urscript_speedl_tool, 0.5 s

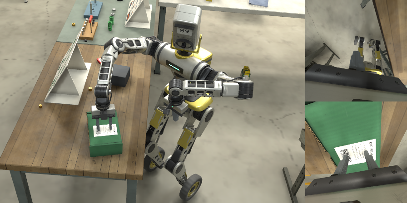R -149 1247 1257, 5 99 -13, 98 -3 19, 48. L 192 1147 1243, 12 98 13, -71 -1 70, 0. Base. Camera 2199, 5 65 76, 100 -7 0

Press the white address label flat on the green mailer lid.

speedl(in_tool([-0.002, 0.001, -0.013, 0.00, 0.00, 0.00]), a=5) # right
rq_move(57) # right
speedl(in_tool([0.000, 0.000, 0.000, 0.00, 0.00, 0.00]), a=5) # left
rq_move(255) # left
set_base([0.000, 0.000, 0.000])
